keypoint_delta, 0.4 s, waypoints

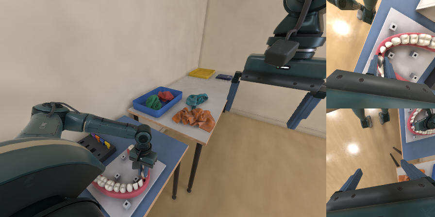R 219 152 230, 0 100 0, -82 0 58, 110. L -91 533 311, -7 98 -17, -93 0 37, 17. Base. Camera 645, 0 52 85, 100 0 0

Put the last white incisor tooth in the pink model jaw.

R500500500 L500534500504501499496501502 B500500500
